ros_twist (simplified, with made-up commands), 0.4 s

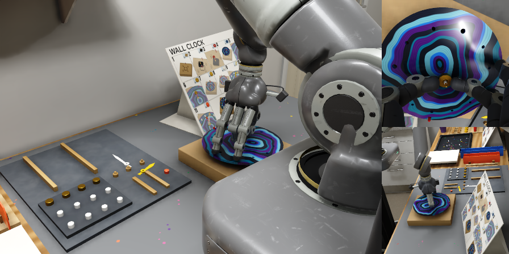R 475 -250 74, -4 11 -99, -34 93 12, 17, tips 0 -22 158, 30 95 176, 0 19 161, -30 96 176. Base. Camera -107 379 529, 71 -55 -44, -62 -79 -1

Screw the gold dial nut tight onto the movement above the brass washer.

twist: {linear: {x: 0.000, y: 0.000, z: 0.000}, angular: {x: 0.00, y: 0.00, z: 0.00}}
gripper: {position: 0.024}
thumb: {thumb_x: 0.000, thumb_y: -0.003, thumb_z: -0.002}
index: {index_x: 0.000, index_y: 0.000, index_z: 0.000}
middle: {middle_x: 0.000, middle_y: 0.004, middle_z: 0.000}
ring: {ring_x: 0.000, ring_y: 0.000, ring_z: 0.000}
cmd_vel: {linear: {x: 0.000, y: 0.000}, angular: {z: 0.000}}
